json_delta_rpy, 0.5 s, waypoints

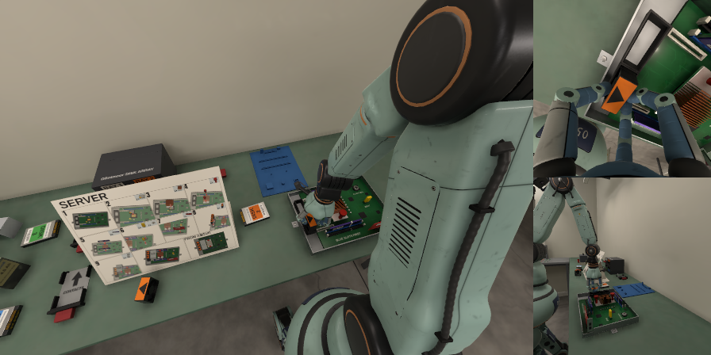R 296 -47 55, 1 5 -100, 0 -100 -5, 17, tips 0 -25 145, 6 11 141, -5 11 142. Base. Camera 43 190 695, 59 -17 -79, -27 -96 0

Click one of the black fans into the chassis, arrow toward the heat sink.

{"arm": {"position": {"x": -1.1, "y": -0.5, "z": -1.1}, "rotation": {"roll": -0.1, "pitch": 0.1, "yaw": 0.1}, "grip": 0.36, "thumb": {"thumb_x": 0.0, "thumb_y": -11.8, "thumb_z": 1.2}, "index": {"index_x": 21.1, "index_y": 6.3, "index_z": 4.5}, "middle": {"middle_x": -21.3, "middle_y": 6.3, "middle_z": 3.6}}}
